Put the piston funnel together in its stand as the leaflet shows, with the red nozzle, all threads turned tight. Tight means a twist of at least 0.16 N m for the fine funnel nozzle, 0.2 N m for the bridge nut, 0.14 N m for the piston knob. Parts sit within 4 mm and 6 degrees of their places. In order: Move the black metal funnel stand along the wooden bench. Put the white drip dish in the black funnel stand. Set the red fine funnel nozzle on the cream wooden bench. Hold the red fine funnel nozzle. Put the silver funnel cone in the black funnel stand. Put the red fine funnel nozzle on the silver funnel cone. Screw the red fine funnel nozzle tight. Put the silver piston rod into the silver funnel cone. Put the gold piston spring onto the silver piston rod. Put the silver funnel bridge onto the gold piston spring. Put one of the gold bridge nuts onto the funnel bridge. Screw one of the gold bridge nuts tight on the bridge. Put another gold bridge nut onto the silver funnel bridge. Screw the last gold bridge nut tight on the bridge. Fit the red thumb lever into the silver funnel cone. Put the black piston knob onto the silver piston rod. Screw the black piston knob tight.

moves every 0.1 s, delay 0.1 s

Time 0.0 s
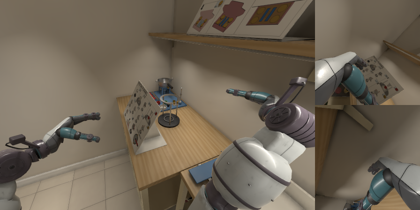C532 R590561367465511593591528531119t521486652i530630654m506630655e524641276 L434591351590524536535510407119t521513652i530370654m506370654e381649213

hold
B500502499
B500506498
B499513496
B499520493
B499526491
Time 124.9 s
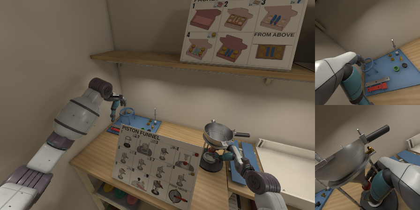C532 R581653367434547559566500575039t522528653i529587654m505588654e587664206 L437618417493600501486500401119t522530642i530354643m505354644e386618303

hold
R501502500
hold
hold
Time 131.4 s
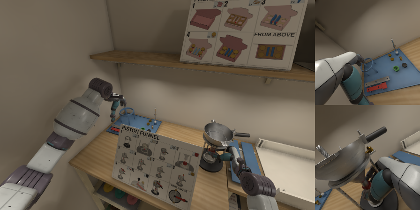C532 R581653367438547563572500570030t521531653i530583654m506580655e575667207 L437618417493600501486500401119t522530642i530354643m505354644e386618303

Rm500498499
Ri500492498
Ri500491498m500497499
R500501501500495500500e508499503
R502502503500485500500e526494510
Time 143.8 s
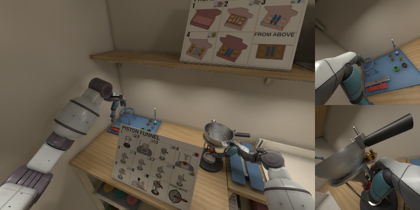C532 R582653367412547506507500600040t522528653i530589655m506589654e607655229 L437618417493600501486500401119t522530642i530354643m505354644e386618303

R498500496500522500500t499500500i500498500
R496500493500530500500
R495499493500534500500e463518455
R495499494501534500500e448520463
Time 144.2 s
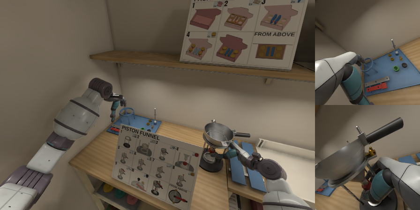C532 R582653367418547532537500593039t521528653i530587655m506588654e600659219 L437618417493600501486500401119t522530642i530354643m505354644e386618303

R494500495501532500500e434521474
R495500497501526500500e442516484
R497499499501515500500e469508492
hold
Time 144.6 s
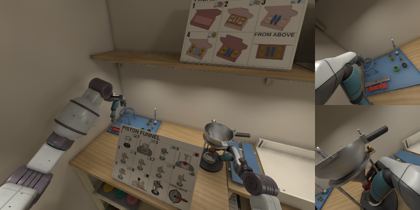C532 R581652366437547562570500571039t521528653i530587655m506588654e579667207 L437618417493600501486500401119t522530642i530354643m505354644e387618303

hold
hold
hold
Rt500501500i500498500m500499500
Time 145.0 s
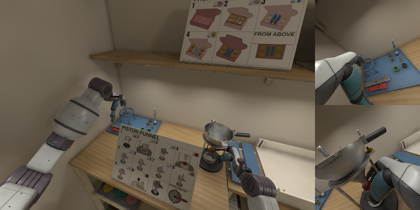C532 R581652366438547563572500570039t521528653i530587655m506588654e576667206 L437618417493600501486500401119t522530642i530354643m505354644e386618303

Rt500505500i500495500m500495500
Ri500494500
Rt500505500i500499500m500495500
Rt500504500m500495500
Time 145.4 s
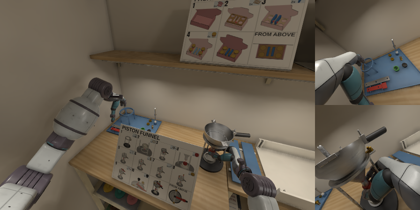C532 R581652366438547563572500570031t521532653i530584655m506583654e576667206 L437618417493600501486500401119t522530642i530354643m505354644e386618303

Rt500499500m500495500
Rm500495500
Rt500505499i499495499m500499499
Rt501510498i499493498m500498498
Rt501508499i500495499m500499499
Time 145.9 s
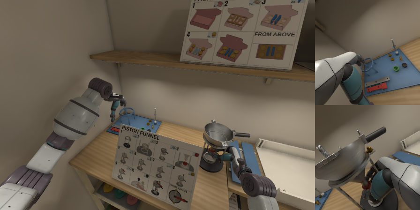C532 R581652366438547563572500570028t521533653i530583654m505580654e576667206 L437618417493600501486500401119t522530642i530354643m505354644e386618303

Rt501508498i500495499
Rt501509498i500494499m501498499
R500500500500499500500t501510498m501497499
R502501502499489500500t500510498i500493499e518495507
R503501504499478500500t500511498i500493498e540489515
R505501505500469500500t500511498i500491498m500496499e550485526
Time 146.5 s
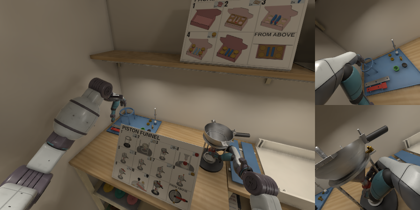C532 R581653367433547557565500576027t521534653i530583655m506580654e579667208 L437618417493600501486500401119t522530642i530354643m505354644e387618304

R505502505500465500500t501513497i500490498e556481534
R504500506500465500500t500514497i499490498m500495499e554477540
R504500506500467500500i499490497e547476544
R503499504500475501500
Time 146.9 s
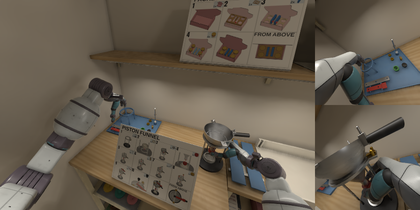C532 R581653367414547521524500597026t522534653i530583655m506579654e599659220 L437618417493600501486500401119t522530642i530354643m505354644e386618303

R502500501500487501500t500514496m500497498
R501499500500496500500
hold
R501500499
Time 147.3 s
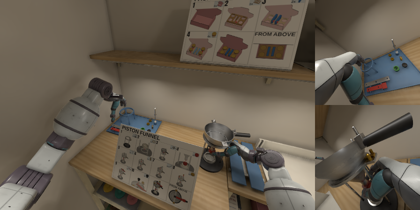C532 R582653367412547506507500600026t522535653i530583654m506579654e607654229 L437618417493600501486500401119t522530642i530354643m505354644e386618303

Rt500506499i500494499m500498500
Rt500499500i500499500m500499500
Ri500501500m500500499
Rt500499500m500501500
Rt500499500
Ri500501500m500501500
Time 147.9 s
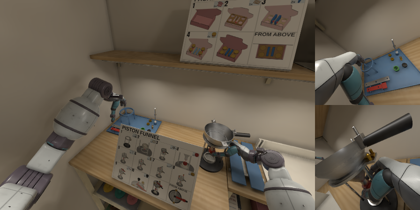C532 R582653367412547506507500600030t522533653i530586655m505581654e607654229 L437618417493600501486500401119t522530642i530354643m505354644e386618303

Rt500495500i500504500m500505500
Ri500505500m500507500
Ri500503500m500505500
Rt499499500i500500499
R499500499500506500500i500498500
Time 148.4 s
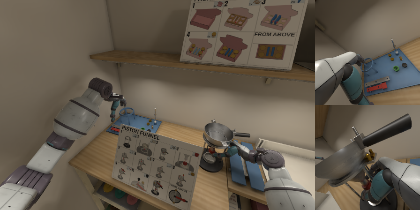C532 R582653367412547506507500600040t522528653i530590655m505587654e607654229 L437618417493600501486500401119t522530642i530354643m505354644e386618303

R498500497500517500500i500498500
R497500494500527500500
R496499493500532500500e466518455
R495499493500533500500e458518459
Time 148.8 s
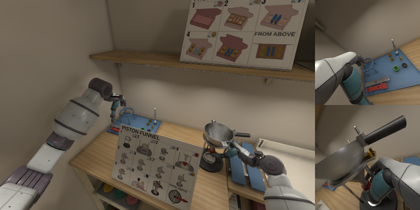C532 R582653367415547524527500596039t521528653i530588655m505587654e602658220 L437618417493600501486500401119t522530642i530354643m505354644e386618303

R494500495501532500500e440521470
R494501496501530500500e435520479
R496500498500521500500e455512489
hold
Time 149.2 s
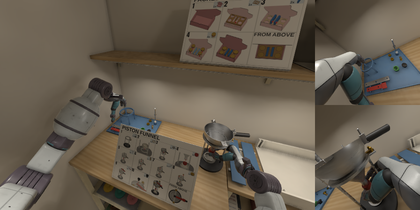C532 R581653366433547558566500575039t521528653i530588655m505587654e581666208 L437618417493600501486500401119t522530642i530354643m505354644e386618303

hold
hold
hold
hold
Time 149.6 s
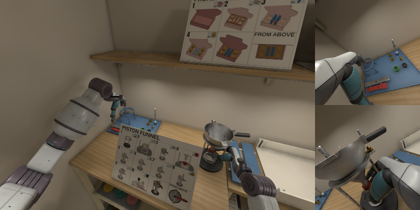C532 R581653366438547563572501570039t521528653i530588655m505587654e576667207 L437618417493600501486500401119t522530642i530354643m505354644e386618303

Rt500504500i500497500m500497500
Rt500505500i500495500m500495500
Rt500505500i500495500
Rt500505500i500498500m500495500
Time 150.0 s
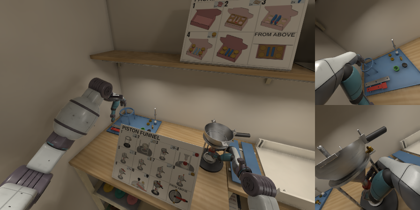C532 R581653366438547563572500570033t521531653i530585655m505585654e577667207 L437618417493600501486500401119t522530642i530354643m505354644e386618303

Rt500500499i500501500m500495500
Ri500501500m500495500
Rt500503499i500497499m500500499
Rt501509499i500493499m501499499
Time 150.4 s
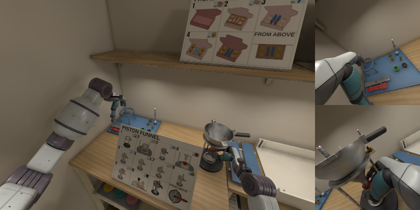C532 R581653366438547563572501570030t521532653i530585655m505580655e577667207 L437618417493600501486500401119t522530642i530354643m505354644e386618303

Rt501510499
Rt501510498i500494499m500498499
Rt501510498i499493498m500497499
hold
R501500501500495499500t501510498e509498503
R502500503500484499500e528493510
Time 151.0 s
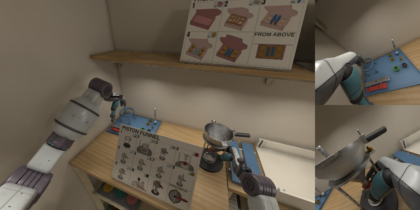C532 R581653366438547563572501570027t521534653i530584655m506580654e577667207 L437618417493600501486500401119t522530642i530354643m505354644e386618303

R504501504500473500500t501511497i500492498m500497499e546487520
R506501505500467501500t500513497i500491498e546485533
R506500506500465501500t500514497i500490498m500496499e546482541
R504499506500466500500e545479544
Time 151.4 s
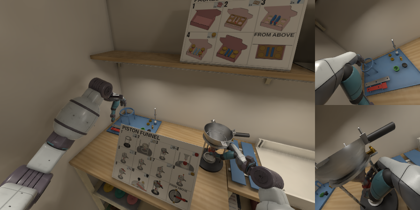C532 R581653367422547541546500589027t522534653i530584654m505579654e590663214 L437618417493600501486500401119t522530642i530354643m505354644e386618304

R504499505500469500500m501497499e540478543
R503499503500481500500t500514496
R502499501500492500500
hold
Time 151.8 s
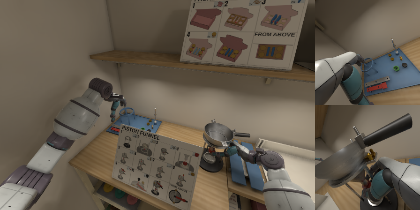C532 R582653367412547507508500600026t522534653i530583655m506579654e605656229 L437618417493600501486500401119t522530642i530354643m505354644e386618303

hold
Rt500510498i500492498m500497499
Rt500503499i500497499m500499499
Rt500499500i500501500m500501500
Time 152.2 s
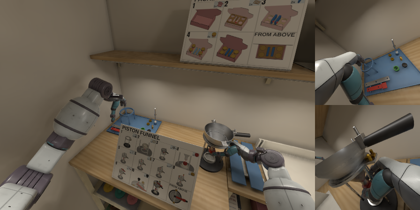C532 R582653367412547506507500600026t522535653i530584655m506580654e605655230 L437618417493600501486500401119t522530642i530354643m505354644e386618303

hold
Rt500499500i500501500m500501500
Rm500501500
Rt500497500i500502500m500503500
Rt500495500i500504500m500506500
Rt500496500m500507500
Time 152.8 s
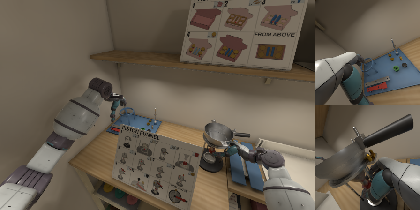C532 R582653367412547506507500600032t522533653i530587655m506583654e605655230 L437618417493600501486500401119t522530642i530354643m505354644e386618303

Ri500501500m500504500
R500500499500502500500i500498500m500501500
R499500498500512500500m500499500
R498500496500523500500
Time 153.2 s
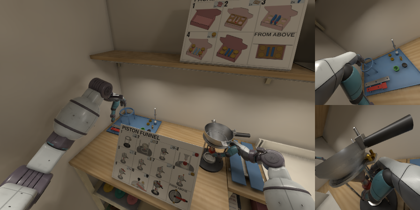C532 R582652367412547507508500600039t522529653i530589655m506589654e605655230 L437618417493600501486500401119t522530642i530354643m505354644e386618303

R496500493500530500500
R496499493500534500500e462518455
R495500494501534500500e446520464
R495500495501532500500e435519474
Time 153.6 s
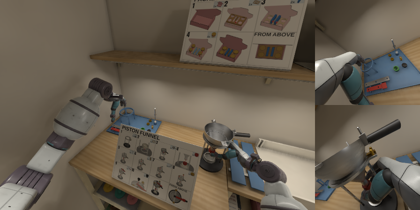C532 R582653367421547538544501590038t522529653i530588655m506588654e594662215 L437618417493600501486500401119t522530642i530354643m505354644e386618303

R495500497501525500500e445514484
Re473506493
R500501500500504499500
R502500500500501500500
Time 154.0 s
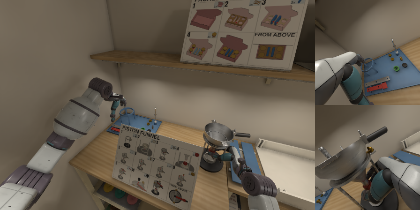C532 R581652366438547563571500570038t522529653i530588655m506588654e575667207 L437618417493600501486500401119t522530642i530354643m505354644e387618303

hold
R500500500
hold
Rt500501500i500497500m500498500
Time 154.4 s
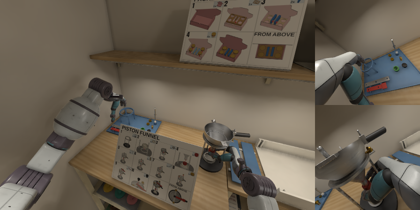C532 R581652366438547563572500570038t522529653i530588655m506588654e574668207 L437618417493600501486500401119t522530642i530354643m505354644e386618303

Rt500504500i500493500m500495500
hold
Rt500504500i500499499m500495500
Rt499499500m500495500
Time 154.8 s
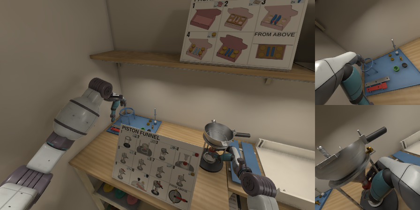C532 R581652366438547563572500570032t522531653i530584655m506584654e574668207 L437618417493600501486500401119t522530642i530354643m505354644e386618303

Rm500495500
Rt500502500i500497500m500500499
Rt500507499i499495499m500499499
hold
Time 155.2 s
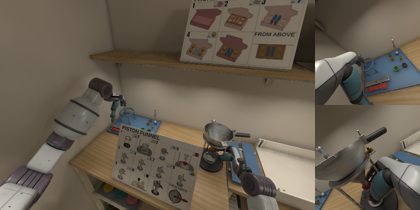C532 R581652366438547563572500570031t522531653i530584655m506581654e574668207 L437618417493600501486500401119t522530642i530354643m505354644e386618303

Rt500507498i500495499
R500500500500498500500t500508498m500498499
R502501502500489500500t501509498i500494499m500497499e524495506
R503501504500478500500e551487512
R505501505499470500500t501509498i499492498e557483524
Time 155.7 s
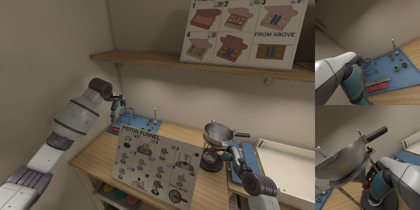C532 R581652366435547560568500574028t521533653i530584655m505581654e578667208 L437618417493600501486500401119t522530642i530354643m505354644e387618303

R506501506499466500500t500511498i500491498m501497499e551482536
R505500506500465501500t500512497i500490497m501497499e546480543
R504500506500467500500i500491498e543478545
R503499504500475500500e531481537
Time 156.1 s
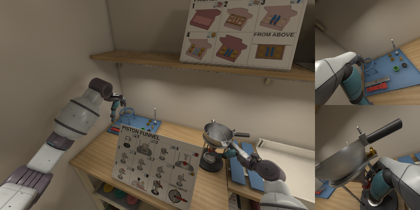C532 R581653367416547526529500596027t522533653i530583654m506580654e598660221 L437618417493600501486500401119t522530642i530354643m505354644e386618303

R502499502500487500500
hold
R500500498500499500500
hold
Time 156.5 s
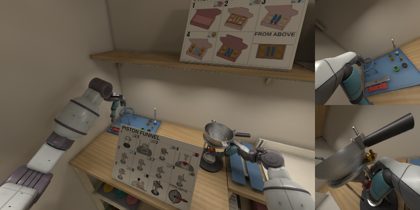C532 R582653367412547506507500600027t522534653i530584655m506580654e606655230 L437618417493600501486500401119t522530642i530354643m505354644e386618303

R501500499
Rt500505499i500495499m500498500
Rt499500500i500499500m500499500
Rt500499500i500501500m500501500
hold
Rt500499500i500501500m500501500
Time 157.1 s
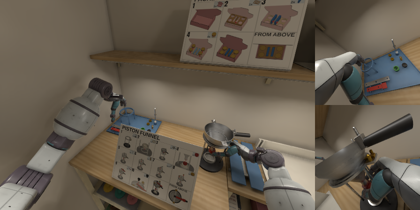C532 R582653367412547506507500600030t522533653i531586655m506581655e606655230 L437618417493600501486500401119t522530642i530354643m505354644e386618303

Rt500499500m500501500
Rt500497500i500503500m500503500
Ri500503499m500504499
Rm500502499
Rt500499500i499499500m500503500
R499500499500506500500t500499500
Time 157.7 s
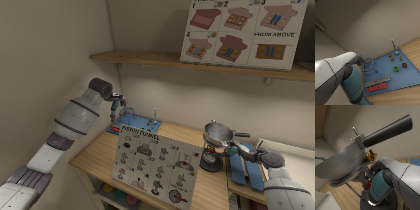C532 R582653367412547506507500600037t522530653i531589654m506585654e606655230 L437618417493600501486500401119t522530642i530354643m505354644e386618303

R498500497500518500500
R497500494500527500500
R497499493500533500500e464519455
R495499494501534500500e455519459
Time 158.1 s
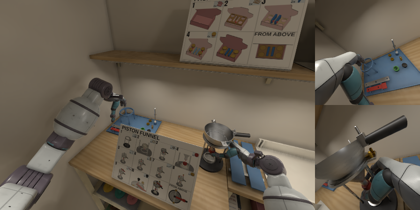C532 R582653367415547524527501596038t522529653i530588655m506587654e600659221 L437618417493600501486500401119t522530642i530354643m505354644e386618303

R494500495501533500500e438521470
R495500496501530500500e436518480
R497499498501520500500e458510489
hold
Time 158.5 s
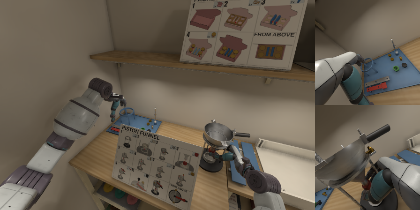C532 R581653366434547558566501575038t522529653i530587655m506587654e579666208 L437618417493600501486500401119t522530642i530354643m505354644e386618303

hold
hold
hold
hold
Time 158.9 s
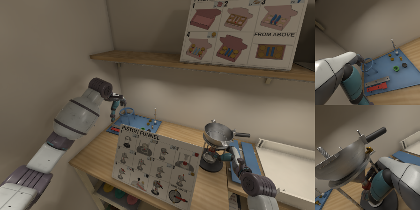C532 R581652366438547563572500570038t522529653i530587655m506587654e575667207 L437618417493600501486500401119t522530642i530354643m505354644e386618303

Rt500502500i500496499m500497500
Rt500503500i500494499m500495500
Ri500495500
Rt500503500i500501500m500495500
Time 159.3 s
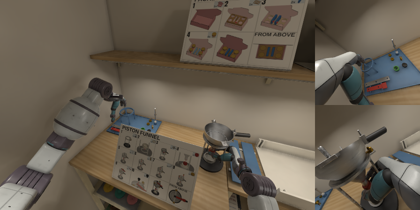C532 R581652366438547563572500570034t522531653i530585654m506585654e575667207 L437618417493600501486500401119t522530642i530354643m505354644e386618303

Rm500495500
Rt499498500m500495500
Rt500501500i500497500m500500499
Rt500506499i500494499m500499499
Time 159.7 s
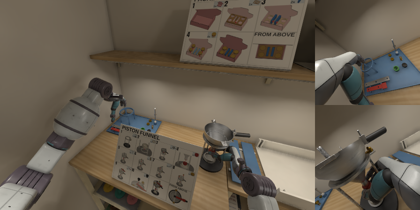C532 R581652366438547563572500570031t522532653i530585654m506581655e575667207 L437618417493600501486500401119t522530642i530354643m505354644e386618303

Rt501511498i500492499m500498499
Rt500509498i500495499
Ri500494499m500497499
Rm500497499
R501501501499494500500e511498504
R502501503499482500500e531493512
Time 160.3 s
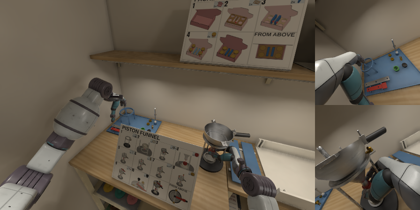C532 R581652366438547563572500570028t522533653i530582654m506580654e575667207 L437618417493600501486500401119t522530642i530354643m505354644e386618303

R504501505500472500500e547488523
R505501506500466500500t500508498i499493498e555482532
R505501506500464500500t501511498i499492498m500496499e557477539
R504499506500465500500t500512498i499491498e551475544
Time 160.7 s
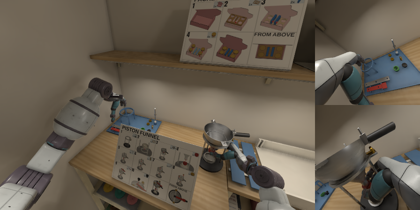C532 R581653367421547539545500589027t522533653i530583654m506579654e590663215 L437618417493600501486500401119t522530642i530354643m505354644e386618303

R504500504500471500500i500491498
R502500502500483500500t500513497i500490498
hold
Rt499512497m501497499
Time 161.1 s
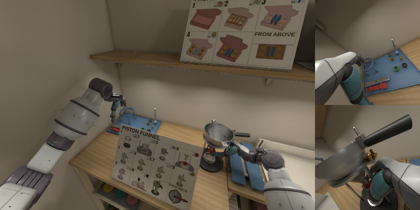C532 R582652367412547507507499600026t522534653i530583655m505579654e606655229 L437618417493600501486500401119t522530642i530354643m505354644e386618303

hold
Rt500507498i500493498m500498499
Rt500501500i500498500m500499500
Rt500499500i500501500m499500500
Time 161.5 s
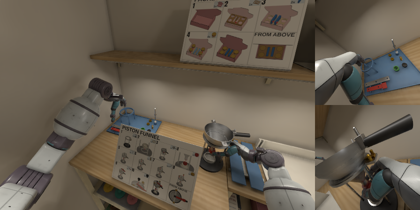C532 R582653367412547506507500600027t522534653i530583655m506579654e606655230 L437618417493600501486500401119t522530642i530354643m505354644e386618303

Rm500501500
Rt500499500i500501500
Rt500499500m500501500
R500500500t500496500i500503500m500504500
Ri500504499m500505499
hold
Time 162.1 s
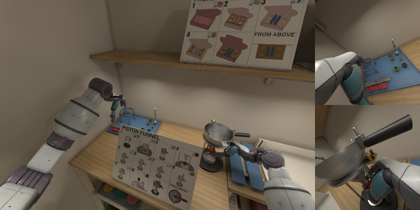C532 R582653367412547506507500600034t522531653i530587655m505583655e606655230 L437618417493600501486500401119t522530642i530354643m505354644e386618303

Ri500501500m500504500
R500500499500504500500t500499500i500499500
R499500498499514500500t499500500
R498500495499525500500m501500500
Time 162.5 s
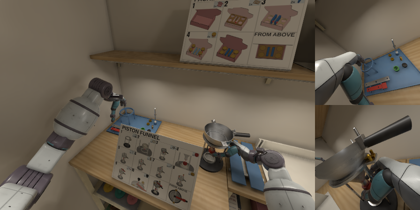C532 R582653367412547509511500599039t522529653i530589655m505587654e606655229 L437618417493600501486500401119t522530642i530354643m505354644e386618303

R496499493500531500500t499500500
R496499493501534500500e459519456
R494500495501534500500e443520466
R495500496501532500500e435519476
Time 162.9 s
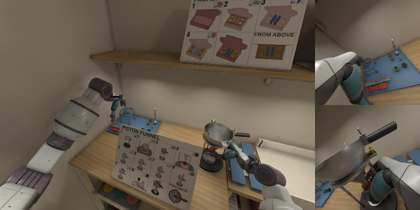C532 R582653367424547545551501586038t521529653i530588654m506587654e594662214 L437618417493600501486500401119t522530642i530354643m505354644e386618304

R496499498501522500500e450513487
R498500499501511499500e477505494
R500500500
hold
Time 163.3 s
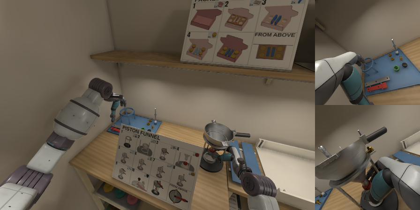C532 R581652366439547563572500570038t521529653i530588654m506587654e576667207 L437618417493600501486500401119t522530642i530354643m505354644e387618303

hold
hold
Rt500502500i500498500m500498500
Rt500504500i500496500m500496500
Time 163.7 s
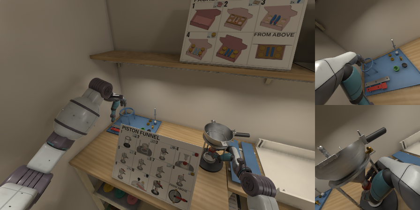C532 R581652366439547563572500570038t521529653i530588654m506587654e575667207 L437618417493600501486500401119t522530642i530354643m505354644e386618303

Rt500504500i500496500m500496500
Rt500504500i500496500m500496500
Rt500499500i500496500m500496500
Ri500501500m500496500
Rt500501500i500499500m499500500
